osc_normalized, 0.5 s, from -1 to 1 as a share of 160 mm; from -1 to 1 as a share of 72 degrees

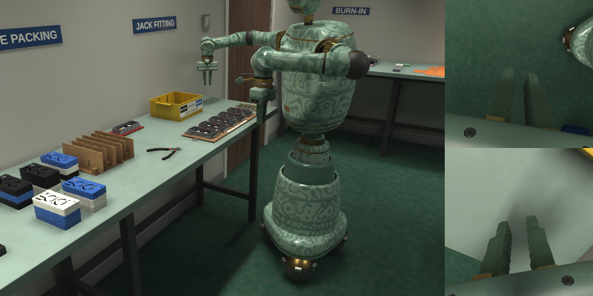R 441 -467 136, 1 1 -100, 100 -1 1, 18. L 441 408 195, 1 0 -100, -72 -70 -1, 13. Base. Camera 893 1584 607, -24 -89 -38, -97 25 0

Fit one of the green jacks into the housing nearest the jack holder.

[0.000, 0.000, 0.000, 0.000, 0.000, 0.000, 0.66, 0.000, 0.002, -0.001, 0.000, 0.000, 0.000, 0.75, 0.248, 0.630, -0.163]
